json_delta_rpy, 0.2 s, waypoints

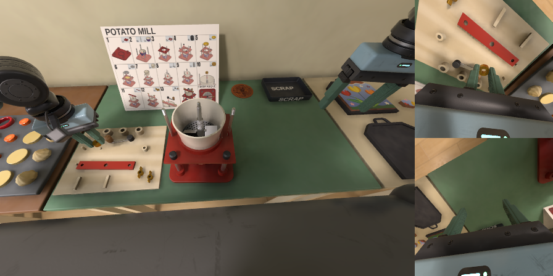R 420 -346 224, 0 -1 -100, 18 98 -1, 81. L 444 328 88, 0 -1 -100, -33 94 -1, 21. Base. Head -4 56. Camera 193 -4 452, 55 -4 -83, -7 -100 0

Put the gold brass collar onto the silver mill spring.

{"right": {"position": {"x": -0.1, "y": 0.2, "z": -0.2}}, "left": {"position": {"x": -1.4, "y": -37.0, "z": 37.0}, "rotation": {"roll": 0.1, "pitch": 0.4, "yaw": 0.9}, "grip": 0.01}, "base": {"forward": 0.5, "left": -0.5, "turn_left": 0.0}, "head": {"pan": 0.0, "tilt": -0.1}}
